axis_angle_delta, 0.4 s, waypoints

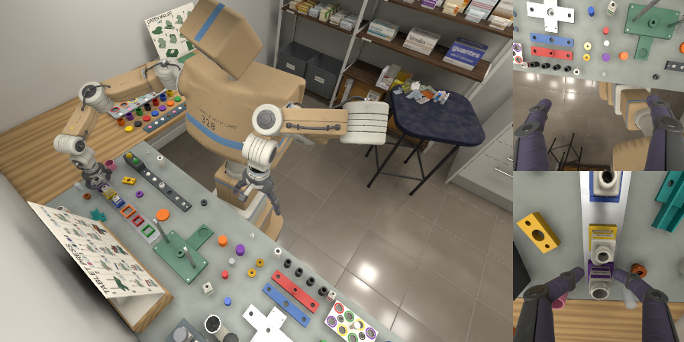R 391 -501 70, -4 -20 -98, 98 -18 0, 38, tips 0 -28 146, 0 27 147. L 288 243 395, 0 0 -100, 0 -100 0, 126, tips 0 75 146, 0 -74 147. Base. Camera 653 414 1081, -54 -26 -80, -48 87 4

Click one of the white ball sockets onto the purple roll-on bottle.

right position: 0.1 0.1 -4.6; rotation: -0.79 0.17 -0.58 6.1; gripper: 3.8; thumb: 0.0 0.0 0.0; index: 0.0 0.0 0.0
left position: 0.0 0.0 0.0
base: 0.0 0.0 0.0
